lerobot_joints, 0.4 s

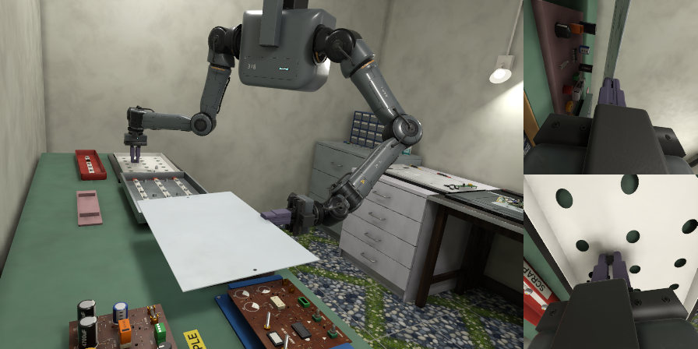R joints -1 8 63 87 56 -95 0, 139 -643 25, 1 -1 -100, -86 50 -1, 11. L joints -7 46 -39 85 23 30 132, 481 277 103, 87 -50 0, 0 0 100, 1. Torso joints 531. Base. Camera 1191 663 414, -84 -49 -24, -52 84 11
{"right_j1.pos": -0.6, "right_j2.pos": 7.7, "right_j3.pos": 63.2, "right_j4.pos": 86.8, "right_j5.pos": 56.5, "right_j6.pos": -94.8, "right_j7.pos": 0.4, "right_grip.pos": 12, "left_j1.pos": -6.8, "left_j2.pos": 45.9, "left_j3.pos": -39.4, "left_j4.pos": 85.1, "left_j5.pos": 22.6, "left_j6.pos": 29.8, "left_j7.pos": 131.8, "left_grip.pos": 1, "t1.pos": 531.5, "forward.pos": 0.0, "left.pos": 0.0, "turn_left.pos": 0.0}

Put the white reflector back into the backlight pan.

{"right_j1.pos": -11.3, "right_j2.pos": 11.5, "right_j3.pos": 53.2, "right_j4.pos": 98.1, "right_j5.pos": 59.0, "right_j6.pos": -108.8, "right_j7.pos": 10.3, "right_grip.pos": 0, "left_j1.pos": -6.7, "left_j2.pos": 45.5, "left_j3.pos": -39.3, "left_j4.pos": 84.7, "left_j5.pos": 22.8, "left_j6.pos": 30.6, "left_j7.pos": 131.9, "left_grip.pos": 0, "t1.pos": 531.6, "forward.pos": -0.1, "left.pos": 0.1, "turn_left.pos": 0.0}
